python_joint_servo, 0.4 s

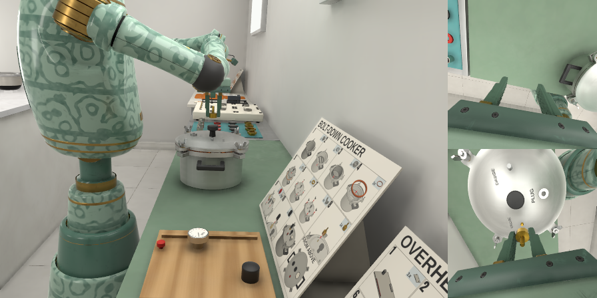R joints 69 -1 -75 91 112 -131 -132, 383 69 218, 1 0 -100, -100 10 -1, 26. L joints 63 64 -58 113 122 -122 -100, 412 329 254, 0 0 -100, -13 -99 0, 60. Torso joints 414. Base. Camera 242 -1114 422, 15 95 -27, 99 -14 4
right.servo_j([1.198, -0.011, -1.307, 1.585, 1.948, -2.294, -2.300])
right.gripper.move(0.026)
left.servo_j([1.105, 1.115, -1.019, 1.979, 2.123, -2.132, -1.747])
left.gripper.move(0.060)
torso.move(0.414)
base.move(0.000, 0.000, 0.000)

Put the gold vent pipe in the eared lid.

right.servo_j([1.117, -0.012, -1.308, 1.555, 1.834, -2.255, -2.372])
right.gripper.move(0.000)
left.servo_j([1.104, 1.115, -1.019, 1.979, 2.122, -2.131, -1.747])
